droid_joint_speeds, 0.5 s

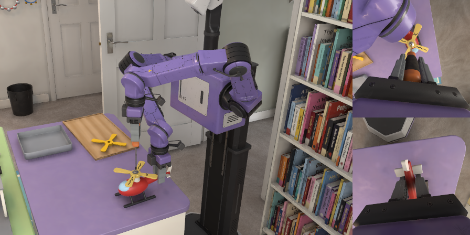R joints 109 -14 59 84 -44 -69 108, 387 136 52, -1 0 -100, 7 100 0, 23. L joints 147 21 40 99 -14 -84 29, 488 129 268, 0 0 -100, 62 79 0, 30. Torso joints 751. Base. Camera 1111 1177 939, -55 -71 -44, -81 59 4

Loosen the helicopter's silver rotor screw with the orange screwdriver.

[0.00, 0.00, 0.00, 0.00, 0.00, 0.00, 0.00, 0.86, -0.42, 0.31, 0.54, 0.00, -0.34, -0.39, -1.82, 0.78, 0.001, 0.000, 0.000, 0.000]
